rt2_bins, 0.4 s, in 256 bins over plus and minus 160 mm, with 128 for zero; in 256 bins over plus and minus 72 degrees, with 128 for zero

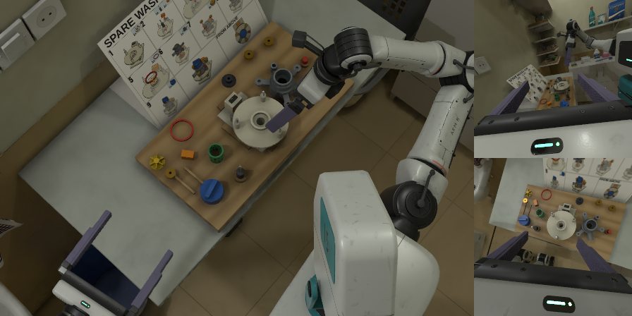R 369 -317 251, 33 22 -92, 5 -97 -22, 128. L 432 107 328, 7 -100 -7, -99 -6 -9, 128. Camera 90 216 1493, 22 -28 -93, -81 -58 -2

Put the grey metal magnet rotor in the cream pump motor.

0 148 177 109 116 129 107 0 128 128 128 128 128 128 0
